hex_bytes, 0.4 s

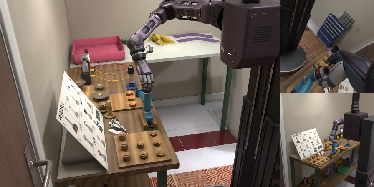R 12 553 1156, 1 100 0, 39 0 -92, 48, tips 13 9 104, 17 70 106, 3 69 105, -11 68 102, -23 69 92. Base. Camera 1557, -2 46 89, 100 4 0

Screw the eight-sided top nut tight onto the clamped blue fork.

8267416A57618A89E921880576F8017FF88F7FF7FE89B7FF7FD8A18008018767E7800800800
